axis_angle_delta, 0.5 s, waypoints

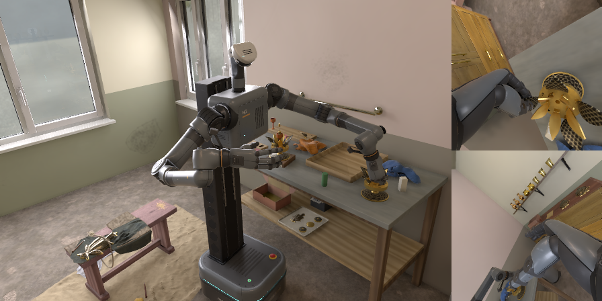R 440 -343 456, 20 98 -6, 98 -20 -2, 96, tips 17 -10 123, 28 100 125, 6 105 125, -18 104 121. L 659 252 132, 21 75 -62, -38 65 66, 0, tips 17 -40 123, 24 -53 125, 6 -53 124, -14 -43 56. Base. Camera 1044 -1224 933, -61 68 -41, 76 65 -7

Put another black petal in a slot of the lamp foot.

right position: 0.0 0.0 0.0; thumb: 0.0 -0.1 -0.1; index: 0.0 0.4 -0.2; ring: 0.0 0.0 0.0
left position: 0.2 0.2 -0.9; rotation: -0.82 0.57 0.00 0.5; thumb: 0.5 -2.3 -1.0; index: -0.1 1.7 -0.8; middle: 0.0 0.9 -0.4; ring: 0.0 0.0 0.0
base: 0.0 0.0 0.0
